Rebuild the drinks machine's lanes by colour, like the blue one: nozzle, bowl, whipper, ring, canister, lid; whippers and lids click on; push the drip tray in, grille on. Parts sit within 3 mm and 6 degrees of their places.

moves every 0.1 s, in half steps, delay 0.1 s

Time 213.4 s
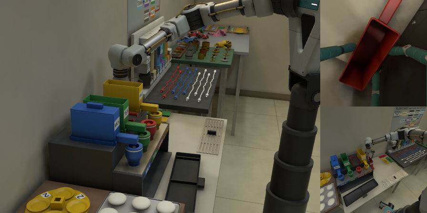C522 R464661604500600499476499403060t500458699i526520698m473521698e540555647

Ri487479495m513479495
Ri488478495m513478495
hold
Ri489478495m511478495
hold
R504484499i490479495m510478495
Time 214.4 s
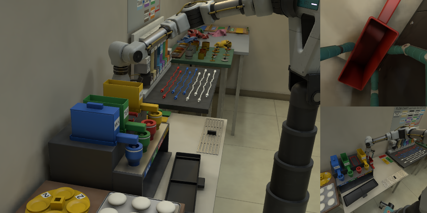C522 R464656604500600499476499403060t500455699i527518698m473518698e540552649

R502356498
R502352500e500436522
R504350497
R504350499i493479496m507479496
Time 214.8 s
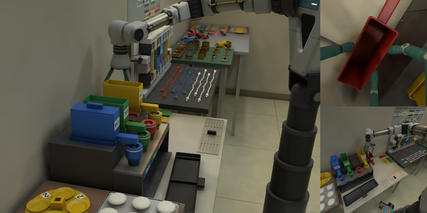C522 R464634604499600499476499403060t500455699i527517698m472517698e541543654

R504350497
R503352493
R503352483
R505358464e484444481
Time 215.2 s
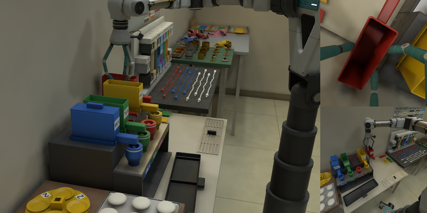C522 R464610604499600499476499403061t500455699i528517699m472517698e541533656

R505366442
R507382419
R507400397
R508418380
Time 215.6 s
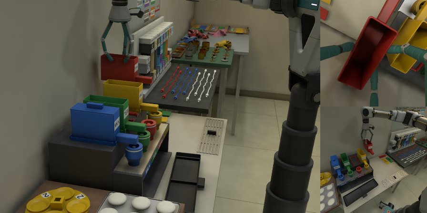C522 R464586594500600499476499403061t500455699i528517699m472517698e537523649

R507434368502498500500
R508444364e459470406
R508452360e462468399
R510470362500500500500
